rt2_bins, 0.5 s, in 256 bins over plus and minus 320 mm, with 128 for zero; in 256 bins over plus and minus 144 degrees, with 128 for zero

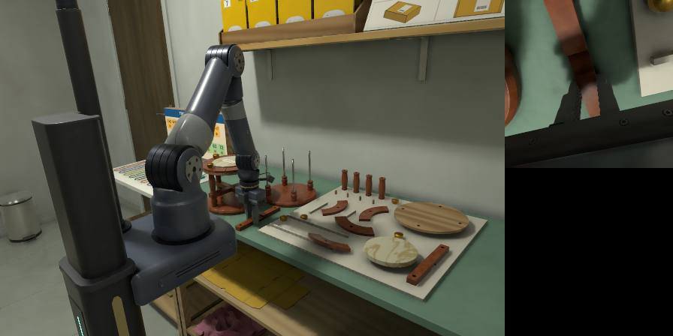R 411 117 15, 0 0 -100, 1 -100 0, 23. Base. Camera -372 -746 583, 65 70 -31, 72 -69 -7

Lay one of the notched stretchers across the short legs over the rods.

0 143 130 159 128 128 135 255 128 128 128
